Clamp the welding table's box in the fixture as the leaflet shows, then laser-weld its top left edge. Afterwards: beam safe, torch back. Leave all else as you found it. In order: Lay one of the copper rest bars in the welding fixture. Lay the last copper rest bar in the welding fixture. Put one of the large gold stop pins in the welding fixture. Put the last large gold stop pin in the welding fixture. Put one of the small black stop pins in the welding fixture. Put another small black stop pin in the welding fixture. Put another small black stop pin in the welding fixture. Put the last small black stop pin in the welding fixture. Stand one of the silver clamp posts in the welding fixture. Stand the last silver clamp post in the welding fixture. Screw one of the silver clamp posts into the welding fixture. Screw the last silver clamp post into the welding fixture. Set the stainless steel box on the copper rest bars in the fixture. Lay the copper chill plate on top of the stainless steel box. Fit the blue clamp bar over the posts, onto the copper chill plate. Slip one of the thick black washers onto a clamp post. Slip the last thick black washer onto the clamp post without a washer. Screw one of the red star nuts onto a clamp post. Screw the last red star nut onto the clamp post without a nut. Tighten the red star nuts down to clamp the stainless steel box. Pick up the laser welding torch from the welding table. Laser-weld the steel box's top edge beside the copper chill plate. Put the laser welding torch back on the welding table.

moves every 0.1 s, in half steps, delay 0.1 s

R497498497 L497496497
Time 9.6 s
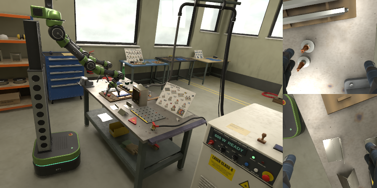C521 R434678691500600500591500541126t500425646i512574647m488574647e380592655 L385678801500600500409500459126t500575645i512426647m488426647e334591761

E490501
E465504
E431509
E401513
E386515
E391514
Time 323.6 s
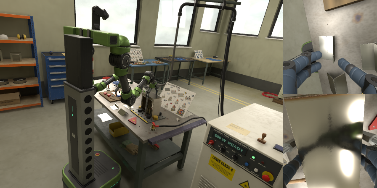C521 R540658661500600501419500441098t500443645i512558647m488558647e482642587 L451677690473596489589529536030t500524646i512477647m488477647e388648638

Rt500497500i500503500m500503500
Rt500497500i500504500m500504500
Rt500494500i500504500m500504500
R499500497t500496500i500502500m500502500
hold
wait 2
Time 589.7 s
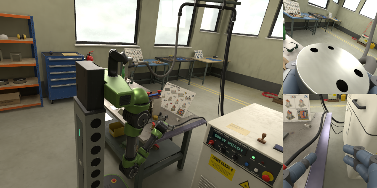C521 R574681556568542560568495427049t500466646i512533647m488533647e498709462 L472587734549523584586473457020t500530644i512496641m488490641e433648644

hold
hold
hold
hold
B500502498
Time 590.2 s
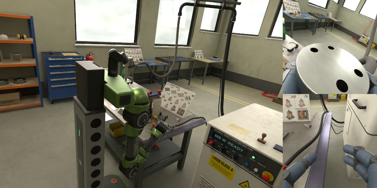C521 R574681556568542560568495427049t500466646i512533647m488533647e498709462 L472587734549523584586473457020t500530644i512496641m488490641e433648644

B498509493
B496520484
R497498497 B493531475
B491541466
B490550459
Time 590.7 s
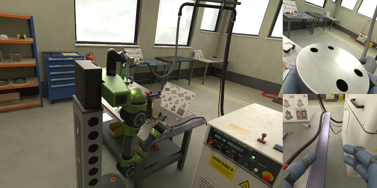C521 R570681556571542556564495423049t500466646i512533647m488533647e487709468 L478586739553523581584473453020t500530644i512496641m488490641e434648654

B489558453
B489562449
L501488492 B488565447
B488565447
B488564448
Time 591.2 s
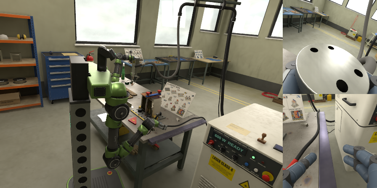C521 R557681558580542543550495413049t500466646i512533647m488533647e459709486 L498587754567523571574473439020t500530644i512496641m488490641e440648678

B489560450
B490555455
B491547461
B492538469
B494527477
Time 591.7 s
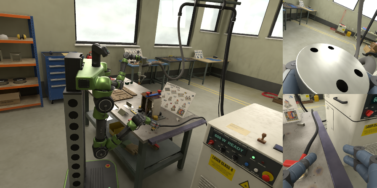C521 R546681562586542530535495406049t500466646i512533647m488533647e438709505 L519587765577524559564473428020t500530644i512496641m488490641e449648698

L494484489496502499500 B496516487
B498507494
B494508493
B488515484
L493490497494502501500 B480526473
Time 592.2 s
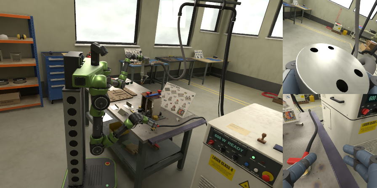C521 R542682562587543526531496405049t500466646i512533647m488533647e432709510 L525586765580523555560474424020t500530644i512496641m488490641e451648702

L487492505 B473536465
B467544458
B463550452
B461554448
B460556446
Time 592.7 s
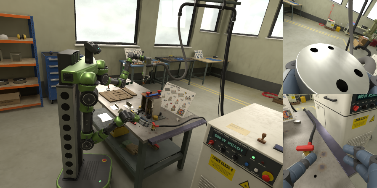C521 R522681563590542513517495402049t500466646i512533647m488533647e404709527 L533587767587524543549473417020t500530644i512496641m488490641e452648715

L497488492496502499500 B460555446
B461553447
B464549451
B468544457
B473536465
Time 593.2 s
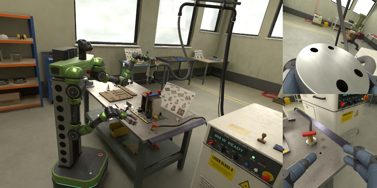C521 R498681566591542497499495400049t500466646i512533647m488533647e376709552 L546587765594523526532473409020t500530644i512496641m488490641e457648728

B479527473
B487517482
B493508491
B494505493
B486508487
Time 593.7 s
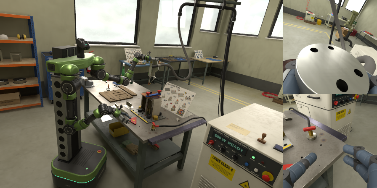C521 R488681568590542490491495400049t500466646i512533647m488533647e367709562 L552587763595523520526473407020t500530644i512496641m488490641e459648732

B475515477
B465523467
B457529459
B450534452
B446537447
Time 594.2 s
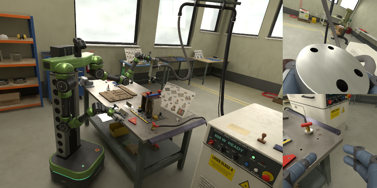C521 R469681570589542481481495402049t500466646i512533647m488533647e345709578 L553586757597523509516473405020t500530644i512496641m488490641e457648737

B444539444
B444539444
B445538445
B449535449
B454531454
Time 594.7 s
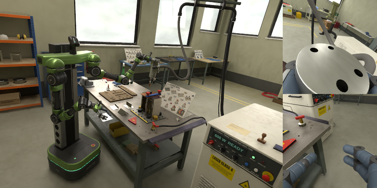C521 R436681577583542464462495408049t500466646i512533647m488533647e316709609 L554586744597523490497473404020t500530644i512496641m488490641e457648743

B461526462
B469520470
B480513480
B490507490
hold
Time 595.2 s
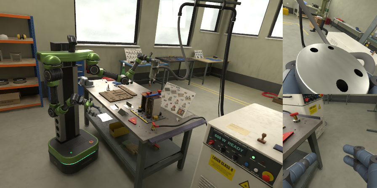C521 R418681584579542455452495412049t500466646i512533647m488533647e305709626 L554586737595523480486472405020t500530644i512496641m488490641e457648745

L494488494500502504500
hold
hold
hold
hold
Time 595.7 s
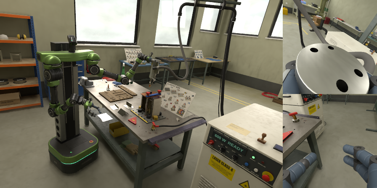C521 R418681584578542455452495412049t500466646i512533647m488533647e305709626 L554586736595523480487473405020t500530644i512496641m488490641e457648746

hold
hold
hold
hold
hold
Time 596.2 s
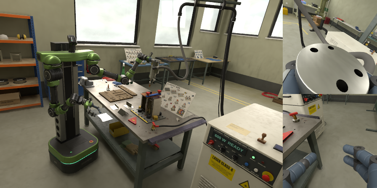C521 R418681584578542455452495412049t500466646i512533647m488533647e305709626 L554586737595523480487473405020t500530644i512496641m488490641e457648746

L495508523498490503500
L497528546498478503500
L500546567498468503500
L500550574498466503500
L500550574500464504500
L499550571500464504500
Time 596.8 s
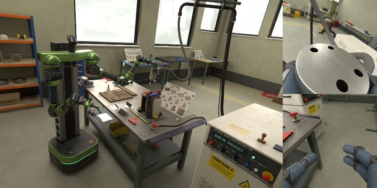C521 R418681584578542455452495412049t500466646i512533647m488533647e305709626 L555596748597523498504473404020t500530644i512496641m488490641e452657746

L499548571498464503500
L499548571498464503500
L501548572498464503500
L501548572499464502500
L502546570499464502500
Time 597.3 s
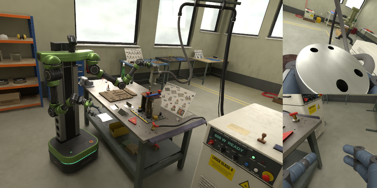C521 R418681584578542455452495412049t500466646i512533647m488533647e305709626 L557609764594524524530474408020t500530644i512496641m488490641e448666744

L502546570499462502500
L502546570497462501500
L502546570497462501500
L501548572497464501500
L501546572497464501500
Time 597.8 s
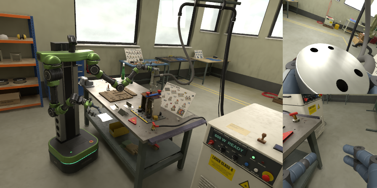C521 R418681584578542455452495412049t500466646i512533647m488533647e305709626 L559622780584524549554474420020t500530644i512496641m488490641e444672742

L501546572497462501500
L502544568497464501500
L501536546497474501500
L495526526
L488516523490488501500
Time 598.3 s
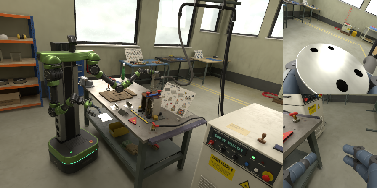C521 R418681584578542455452495412049t500466646i512533647m488533647e305709626 L560634794570524567572475435020t500530644i512496641m488490641e443674741

L478510534484482499500
L473506554477474499500
L467508567472468499500
L461510575468464498500
L457516574465464499500
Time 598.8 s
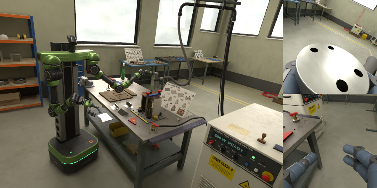C521 R418681584578542455452495412049t500466646i512533647m488533647e305709626 L556639804558531575581468450020t500530644i512496641m488490641e443673742

L451522573465464499500
L447528571465466499500
L441534569464466496500
L440538568463468495500
L437544564463468495500
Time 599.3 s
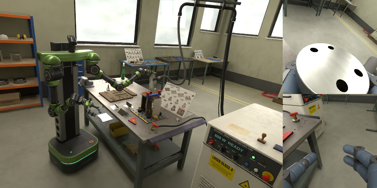C521 R418681584578542455452495412049t500466646i512533647m488533647e305709626 L546646821539548578589459481020t500530644i512496641m488490641e442671747

L436550563461470494500
L434556558461470494500
L434562555459472493500
L436566551459476493500
L440572549459480490500
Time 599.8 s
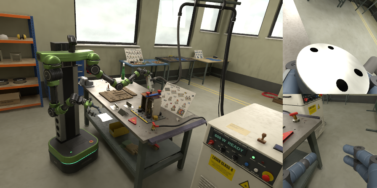C521 R418681584578542455452495412049t500466646i512533647m488533647e305709626 L534659834525566570588454512020t500530644i512496641m488490641e439671753

L445578548459484490500
L454582546458488487500
L462586544458492487500
L467588540458494485500
L472590537459496483500
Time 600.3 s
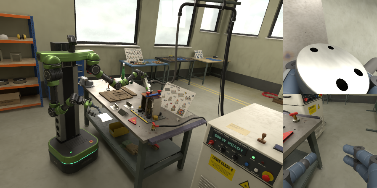C521 R418681584578542455452495412049t500466646i512533647m488533647e305709626 L524679844524583551582455534020t500530644i512496641m488490641e433672760

L475590531460496481500
L478588526461498480500
L481580521461498480500
L485566516461498480500
L488550511465498480500
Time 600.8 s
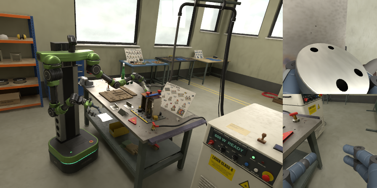C521 R418681584578542455452495412049t500466646i512533647m488533647e305709626 L521700850534590526576457548020t500530644i512496641m488490641e428671767

L491534506474498485500
L492524502482498491500
L494510501
hold
L497492498498496499500
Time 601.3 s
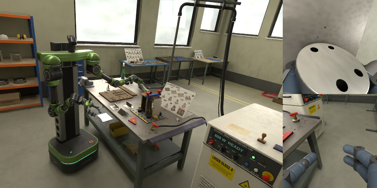C521 R418681584578542455452495412049t500466646i512533647m488533647e305709626 L520708852542590513573458554020t500530644i512496641m488490641e426669770

hold
hold
L496490500497498501500
hold
hold
